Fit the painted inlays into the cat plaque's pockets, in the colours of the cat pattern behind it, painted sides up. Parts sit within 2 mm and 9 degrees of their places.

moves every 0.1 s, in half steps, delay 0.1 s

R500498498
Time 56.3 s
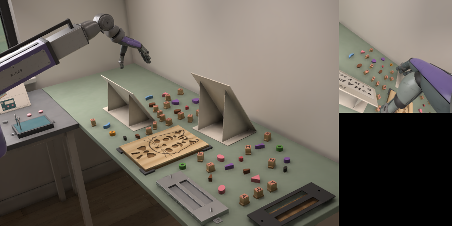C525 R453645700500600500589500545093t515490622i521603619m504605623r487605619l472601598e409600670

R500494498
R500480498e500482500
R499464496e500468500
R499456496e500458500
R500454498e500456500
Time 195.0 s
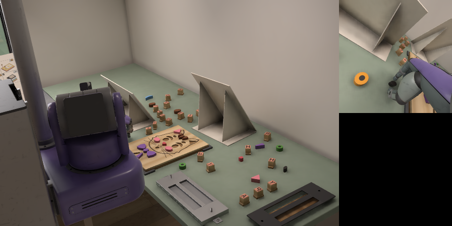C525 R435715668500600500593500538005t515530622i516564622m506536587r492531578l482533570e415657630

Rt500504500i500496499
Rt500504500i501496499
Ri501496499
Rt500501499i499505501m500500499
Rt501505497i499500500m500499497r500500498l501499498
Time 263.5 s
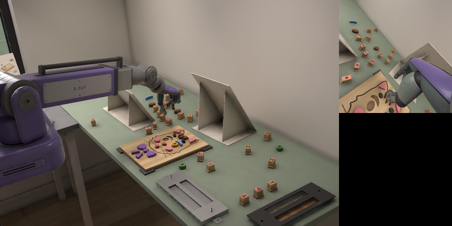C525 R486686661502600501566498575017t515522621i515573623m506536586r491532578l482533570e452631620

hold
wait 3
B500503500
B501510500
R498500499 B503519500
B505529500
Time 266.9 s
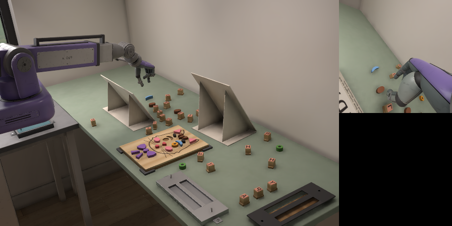C525 R457687750502600501556498583014t516525621i515571623m506536586r491532578l482533570e427633708

R496518534500426502500i500498500
R495518538500420502500i500498500
R496518540500416502500t500502500i500499500r500500499
R496518540500416502500t501507498i501494499m501499497r500499496l501499498
R496518540500416502500t500500501i499500500m501500500r500499500l501500501
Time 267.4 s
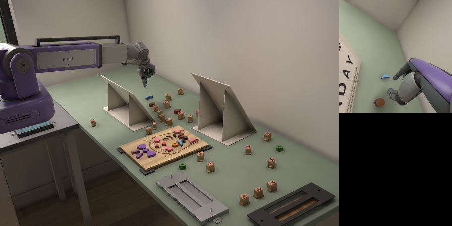C525 R456692761501600501491499600009t515528621i515569623m506536586r491532578l482533570e445637717

R496520540499418502500t501500500i500501500
R495524538499420502500t500503499i500497500m500500499r500500499l501500500
R495530536499424502500t500498500i500501500m499501501r500501500l500500501
R495538530498438500500t500501500i500501500r500500499
R497542521498454500500t500496501r500500501
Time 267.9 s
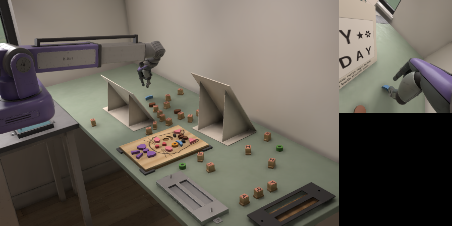C525 R455699771500600500428500570006t515530621i515567623m506536586r492531578l482532570e460645739

R497538511500474500500
R499530502
R500516498500498500500r500500499
hold
hold
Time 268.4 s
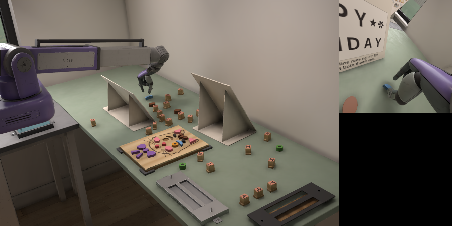C525 R454707773500600500418500557010t515527622i515568623m506537587r492531578l482532571e462651743

hold
hold
hold
R500496498
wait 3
R499514496
R497532497500502500500
R498538499
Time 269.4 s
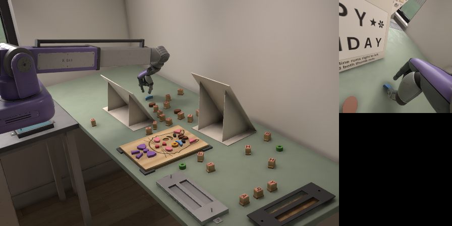C525 R454709773500600500418500557010t515527622i515568623m506537587r492531578l482532571e462654743

R500532498
R500520498
hold
hold
hold
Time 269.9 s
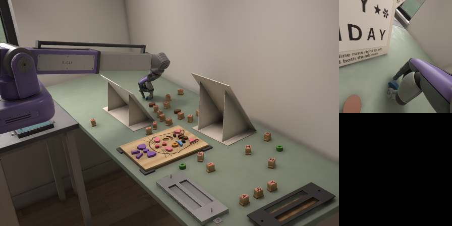C525 R454716773500600500418500558010t515527622i515568623m506537587r492531578l482532571e462658743

Rt500503500
Rt500505500i500499500
hold
Rt500504500
Rt500504500i500499500
hold
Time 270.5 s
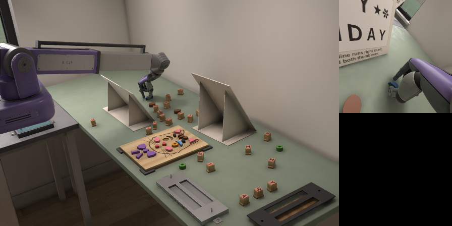C525 R454715773500600500418500558003t516533622i516567623m506537587r492531578l482532571e462658743

Rt500503500
Rt500503500i500499500
hold
Rt499502500i500499500
Ri500498500
hold
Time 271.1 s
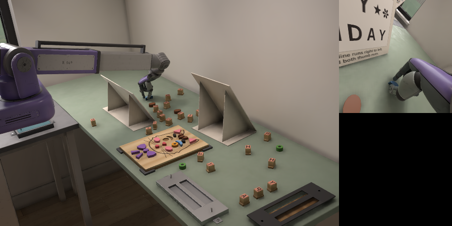C525 R454715773500600500418500558000t515538622i516565623m506537587r492531578l482532571e462658743

Ri500498499
Ri500496499
Ri500499500
Ri499503501
Ri499502500
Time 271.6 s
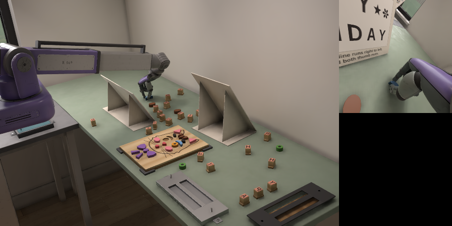C525 R454715773500600500418500558000t515538622i516562622m506537587r492531578l482532571e462658743

Ri500498500
Ri500498500
Ri500501500
Ri500498500
Ri501496499
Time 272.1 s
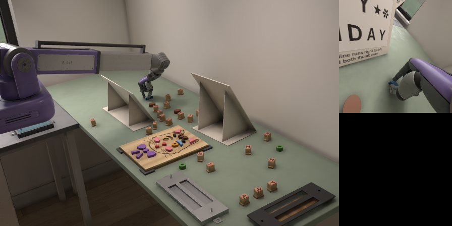C525 R454715773500600500418500558000t515538622i516563622m506537587r492531578l482532571e462658743

Ri501495499
Ri500501500
Rt501506498i500498500m500499499r500500498l501500499
Rt502510496i501493498m501498496r500499496l501500497
Rt502511496i502488497r500499496l502499496
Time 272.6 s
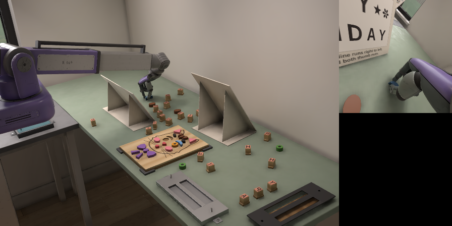C525 R454715773500600500418500558000t515539621i516561622m506536586r492531578l482532570e462658743

Rt501509496m501498496r500499496l502499496
Rm500498496r500499496l502499496
Rm500498496r500499496l501499496
Rt501510496m500498496r500499496l501499496
Rm500499496r500499496l501500496
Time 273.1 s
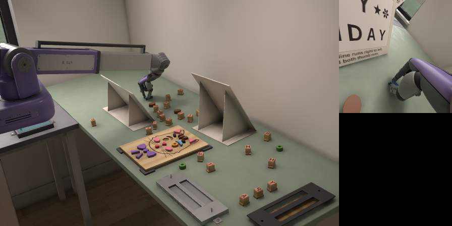C525 R454715773500600500418500558000t515539621i517559622m507534581r492530572l483530563e462658743

Rm500499496r500499496
R499486496m500499496r500499496l500500498
R501466496m500499496r500499496l500500498
R504444484500506502500m500499496r500500496
R509426463500516502500m500499496l500501499
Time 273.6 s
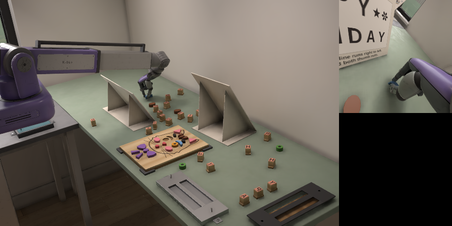C525 R454711773500600500418500558000t515539621i517559622m507532575r492528567l483530558e462653742

R515428430500528502500
R522448400500540502500m500500497r500500497
R528472382500548502500
R528488373500552502500
R530496373499552502500
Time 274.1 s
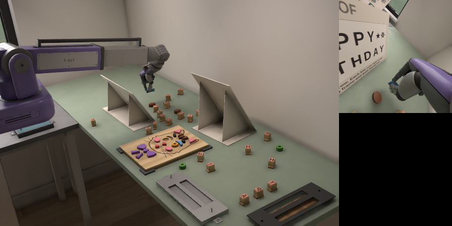C525 R460698751498600501441498581000t515539621i517559622m507532571r492528564l483531557e460643711

R530498373499550502500
R532500372498550500500
R532500374496550501500
R532500374496550499500
R532498374496550499500
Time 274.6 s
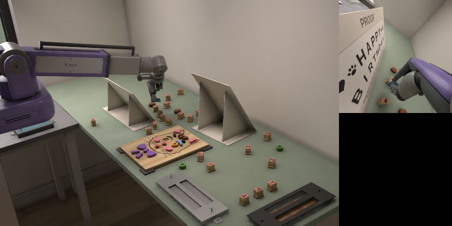C525 R468698718497600501484498599000t515539621i517559622m507532571r492528564l483531557e455642677

R532498372498550499500
R532500372498552499500
R530502373500552498500
R530502373501552496500
R530504373501552496500
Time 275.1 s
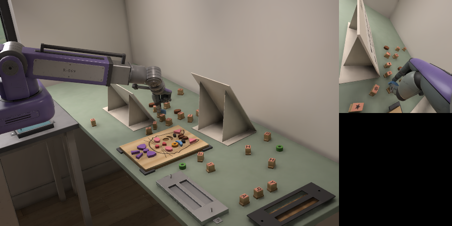C525 R476698685498600503531498595000t515539621i517559622m507532571r492528564l483531557e448641648

R527510378501552496500
R522526398500544494500
R518544423499532494500
R511552454499518496500
R506546482498508499500
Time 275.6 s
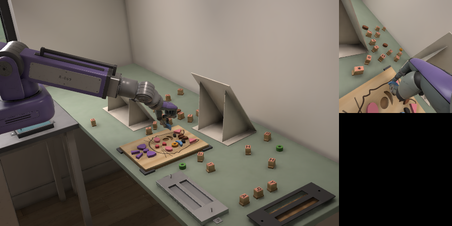C525 R482705659503600505564494577000t515539621i517559622m507532571r492528564l483531557e443648632

R501530496
hold
R500502500
hold
hold
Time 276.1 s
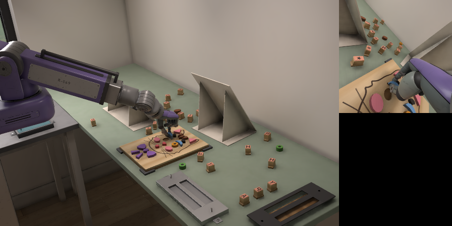C525 R483710658503600504565495576000t515539621i517559622m507532571r492528564l483531557e443651632

hold
Rt501509497m500500499l501500500
R500500500
hold
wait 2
R500500502498506500500
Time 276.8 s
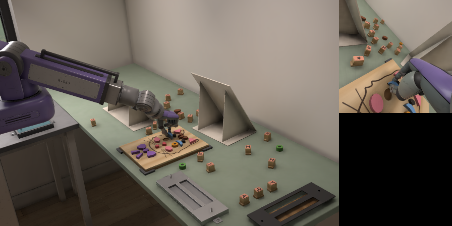C525 R483710658503600504565495576000t515539621i517559622m507532570r493528564l483531556e443651632

R501502504496510501500
hold
hold
R500502498
R500506498
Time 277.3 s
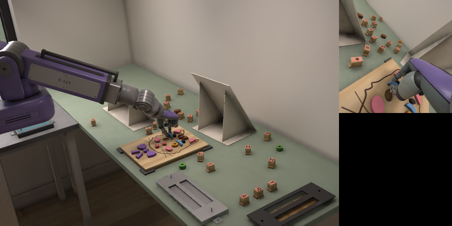C525 R483711658503600502568497573000t515539621i517559622m507532570r493528564l483531556e442652634

R500506498
hold
R500502500
hold
Rt501507497i500493498
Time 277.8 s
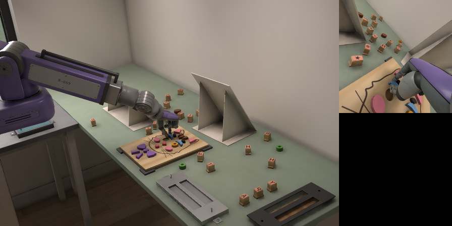C525 R483712658503600502568497573000t515539621i517559622m507532570r493528564l483531556e442652634

R500498500500502502500t500502499i500498499r500500499
Rt500499500i501500500r500500501
Ri500501500r499500500
Rt500499500r500500499
Ri499501500r500500499
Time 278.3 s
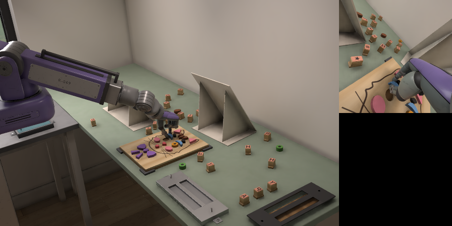C525 R483712658502600502569497572000t515537621i516561622m507532570r492528564l483531556e443652634

R500496498t500497500i500503501
R500480498t500492500i499507501m500500504r500500503l500500503
R502462501t500489500i499510501m500501507r499499505l499500508
R515446511t500487500i499511500m500500509r499502509l499500506
R527440526500502500500m500503510r499501506l500501509
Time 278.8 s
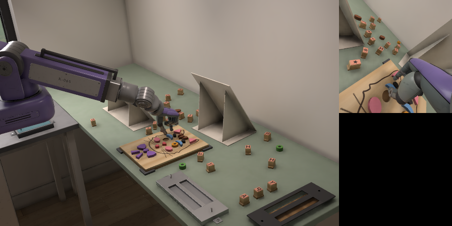C525 R484705659502600502569497572011t515526622i515571623m507532577r492528570l482530562e443647634

R532454560500508500500i500503500
R530474596498514500500m500503505r500501503l500501503
R527490617498516500500r500501503l500501502
R528496621500516500500m499501503l500501502
R537498621502510500500r500501502l500501502
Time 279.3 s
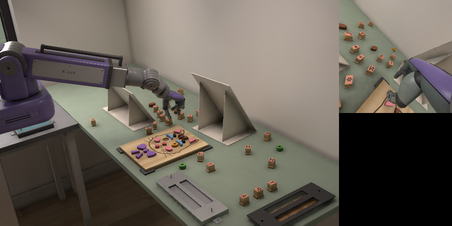C525 R492699683501600500577499564019t515521621i515574623m507536585r492530576l482532568e449641656

R548498616502506500500l500501502
R562500608500502502500
R573500601500502502500
R584498594502506500500l500500501
R588498589502512500500
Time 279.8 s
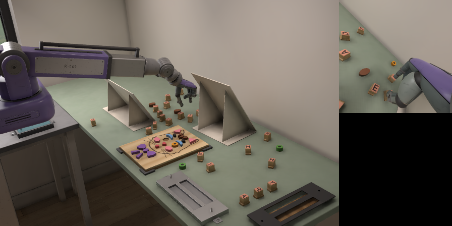C525 R509698711500600500579500561019t515521621i515574623m506536586r492531578l482532570e467642681

R590502580502518500500
R588508573501522498500
R574522558501520498500
R553534540500514498500
R530538521
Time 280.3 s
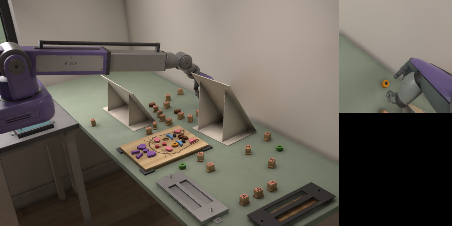C525 R529703729499600500588501548019t515521621i515574623m506536586r492531578l482532570e485646701

R510532508
R500518498502502500500
hold
hold
hold
hold
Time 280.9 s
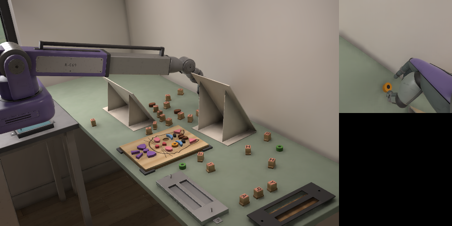C525 R531707730500600500589500546019t515521621i515574623m506536586r492531578l482532570e486651702

hold
R500496498
hold
R499496496
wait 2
R500514498
R500532498
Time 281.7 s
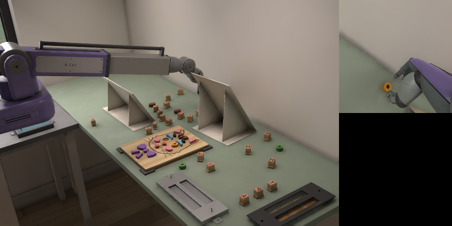C525 R531708729500600500589500546019t515521621i515574623m506536586r492531578l482532570e486651702

R500538498
R500532498
R498520499
hold
hold
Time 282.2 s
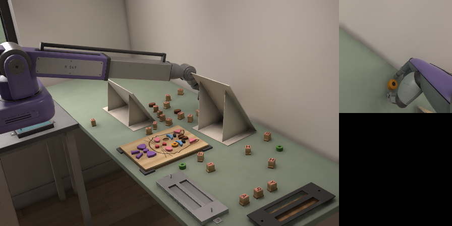C525 R531716729500600500589500546019t515521621i515574623m506536586r492531578l482532570e487658702

R500496498
Rt501501501i500495500
Rt501505501i500492500
Ri500492499
Rt500505500
Rt500505500i500498500
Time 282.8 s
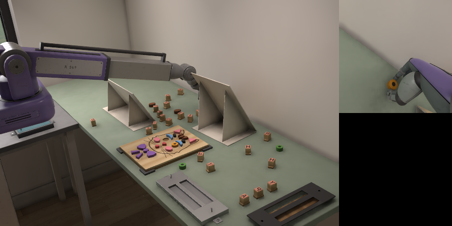C525 R531715729500600500589500546011t516525622i515565622m506536586r492531578l482532570e487658702

Rt500502499i500502500
Rt500506498i500497499m501500499r500500498l501500499
Rt500509497i501490498m501498496r500499496l501499496
Rt501509497i502488497r500499496l502499496
Rt501509497i502489498m500498496r500499496l502499496
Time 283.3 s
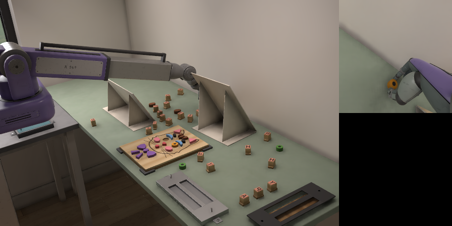C525 R531715729500600500589500546007t515528622i515565622m507535584r492530575l482531567e487658702

Rm500498496r500499496l502500496
Rt501510497m500498496r500499496l501499496
Rm500499496r500499496l501499496
R500494498m500499496r500499496l500499496
R498480499500498500500m500499496r500499496
